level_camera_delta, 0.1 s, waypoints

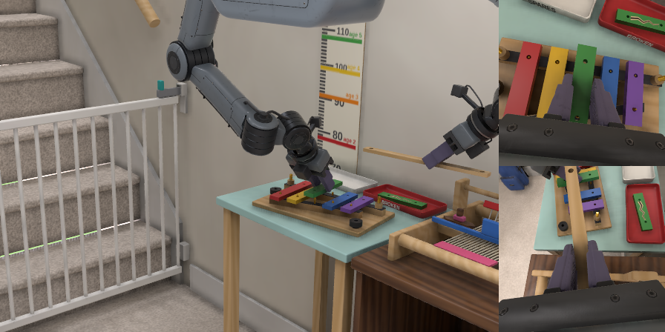R 399 431 1433, -56 69 46, 64 0 77, 19. L 185 547 1611, 41 76 50, 77 0 -64, 27. Base. Camera 622, 0 30 95, 100 -1 0

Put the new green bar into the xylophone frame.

R500500499500500501481 L501500500500501500473 B500500500
